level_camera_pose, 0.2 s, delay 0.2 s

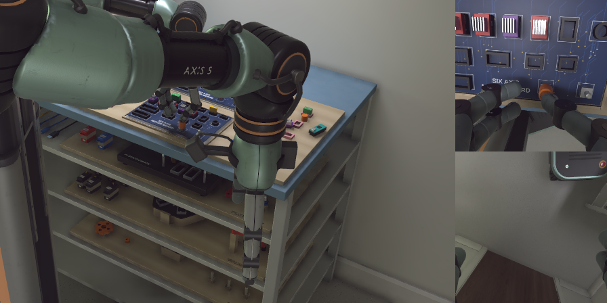R 59 515 600, 0 100 0, 0 0 100, 126, tips 0 -75 146, 12 74 147, -12 74 147. L -71 736 1265, -9 99 5, 86 10 -49, 19, tips 0 18 146, 12 -18 146, -12 -18 146. Base. Camera 1584, 4 55 83, 100 -6 0
R515629400500600500500500600126t500500500i500500500m500500500 L482684566491599505586510451019t500500500i500500500m500500500 B500500500

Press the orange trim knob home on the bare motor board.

L482688566490599506586512451019i500499500m500499500
